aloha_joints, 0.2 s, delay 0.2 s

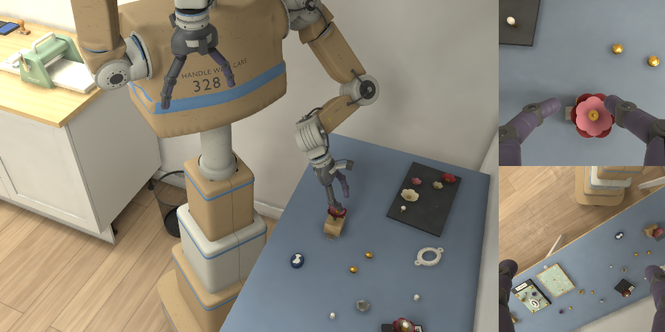R joints 166 7 -127 88 -84 75 58, 299 -177 608, 0 0 -100, 0 100 0, 126, tips 0 -74 146, 0 74 147. L joints 38 28 -94 109 55 -103 158, 362 226 120, 42 30 -86, 58 -82 0, 44, tips 0 31 146, 0 -30 146. Torso joints 749. Base. Camera 1043 -509 1148, -63 38 -68, 52 85 0
[0.671, 0.488, -1.642, 1.904, 0.952, -1.805, 2.756, 0.35, 0.000, 0.031, 0.146, 0.000, -0.030, 0.146, 2.892, 0.117, -2.221, 1.536, -1.466, 1.302, 1.007, 1.00, 0.000, -0.074, 0.146, 0.000, 0.074, 0.147, 0.749, 0.000, 0.000, 0.000]

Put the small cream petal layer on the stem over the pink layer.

[0.513, 0.650, -1.384, 1.926, 1.071, -1.727, 2.515, 0.34, 0.000, 0.030, 0.146, 0.000, -0.029, 0.146, 2.893, 0.117, -2.221, 1.537, -1.466, 1.302, 1.007, 1.00, 0.000, -0.074, 0.146, 0.000, 0.074, 0.147, 0.749, 0.000, 0.000, 0.000]
